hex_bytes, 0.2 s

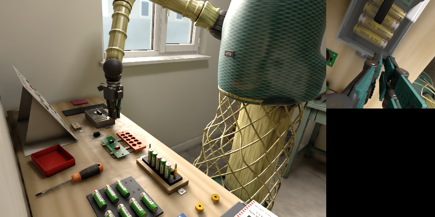R -217 425 930, -1 100 0, 60 1 80, 8. Base. Camera 484, 2 38 93, 100 -6 0

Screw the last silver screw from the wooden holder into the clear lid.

80A7B68017FB813D44FFF800800800
